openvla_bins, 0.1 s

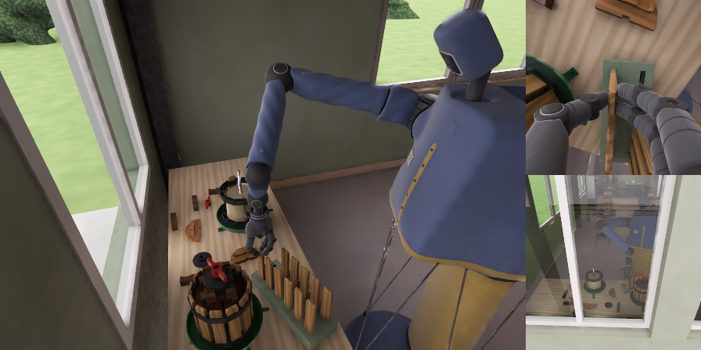R -9 302 1184, 3 84 54, 81 -34 48, 8, tips 0 -17 177, 15 14 178, -15 14 178. Base. Camera 1095, -4 -84 -54

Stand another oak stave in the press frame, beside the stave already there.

128 128 128 128 128 128 0 128 134 124 128 122 125 128 123 125 128 128 128
